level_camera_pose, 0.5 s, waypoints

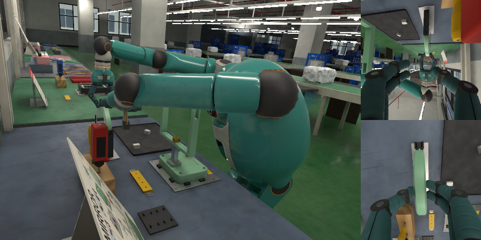R -299 290 992, -1 100 0, 86 1 51, 16, tips 0 -18 145, 12 15 146, -12 15 146. L -170 217 747, -29 42 86, -95 -2 -31, 40, tips 0 29 145, 12 -28 147, -12 -28 147. Base. Camera 483, 3 31 95, 100 -9 0
R425572498499600500586501551016t500500500i500500500m500500500 L457554437471542586405498469040t500500500i500500500m500500500 B500500500

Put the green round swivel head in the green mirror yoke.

R429550497499600500586501551001t500524489i500481492m500481492
